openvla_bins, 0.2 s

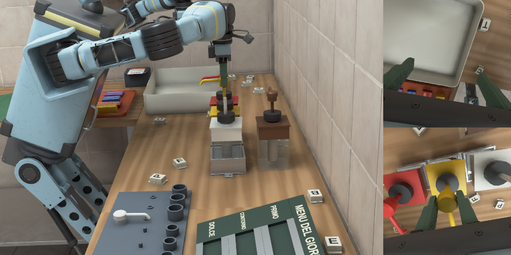R 103 -150 1716, 6 94 33, -2 33 -94, 32. L -25 -360 2203, 6 94 33, -4 33 -94, 110. Base. Camera 684, -6 -94 -33

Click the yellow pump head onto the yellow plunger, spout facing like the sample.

128 135 130 129 129 128 1 128 128 128 128 128 128 255 128 128 128
